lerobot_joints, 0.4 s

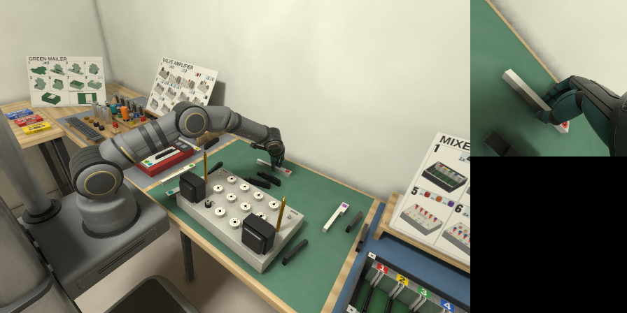R joints 16 64 -10 56 43 32 -52, 666 -172 20, 0 0 -100, 100 6 0, 21, tips 13 22 105, 18 57 106, 4 56 106. Torso joints 541. Base. Camera -87 -539 610, 65 51 -56, 64 -77 5
{"j1.pos": 16.0, "j2.pos": 63.7, "j3.pos": -9.7, "j4.pos": 55.9, "j5.pos": 43.0, "j6.pos": 32.0, "j7.pos": -52.2, "grip.pos": 27, "thumb_x.pos": 12.7, "thumb_y.pos": 22.3, "thumb_z.pos": 104.8, "index_x.pos": 17.7, "index_y.pos": 56.6, "index_z.pos": 105.8, "middle_x.pos": 3.7, "middle_y.pos": 55.9, "middle_z.pos": 105.6, "t1.pos": 541.2, "forward.pos": 0.0, "left.pos": 0.0, "turn_left.pos": 0.0}

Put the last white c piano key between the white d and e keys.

{"j1.pos": 15.9, "j2.pos": 63.7, "j3.pos": -9.8, "j4.pos": 55.9, "j5.pos": 43.0, "j6.pos": 32.0, "j7.pos": -52.2, "grip.pos": 0, "thumb_x.pos": 13.7, "thumb_y.pos": 34.3, "thumb_z.pos": 103.8, "index_x.pos": 17.8, "index_y.pos": 48.2, "index_z.pos": 105.0, "middle_x.pos": 3.7, "middle_y.pos": 47.9, "middle_z.pos": 105.6, "t1.pos": 541.2, "forward.pos": 0.0, "left.pos": 0.1, "turn_left.pos": 0.0}
